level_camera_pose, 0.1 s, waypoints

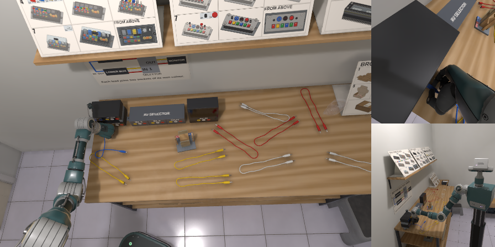R -568 1249 544, -44 89 13, 90 43 10, 1, tips 19 34 107, 19 55 108, 7 45 63, -10 43 56, -22 42 51. Base. Camera 1276, -9 91 42, 100 10 0
R358812386456589513590543510001t500500500i500500500m500500500r500500500l500500500 B500500500

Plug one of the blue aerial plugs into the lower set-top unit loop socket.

R358812388456589513590543510000t501505498i501493496l501500500
